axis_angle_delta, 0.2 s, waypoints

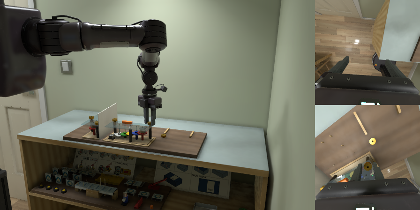R 455 -392 107, 0 0 -100, -44 -90 0, 32. L 480 420 291, 0 0 -100, 0 -100 0, 110. Base. Camera -648 -799 497, 92 31 -25, 32 -95 0

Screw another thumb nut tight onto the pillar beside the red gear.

right position: 0.0 0.0 -0.1; rotation: 0.00 0.00 1.00 25.5
left position: 0.0 0.0 -0.1
base: 0.0 0.0 0.0
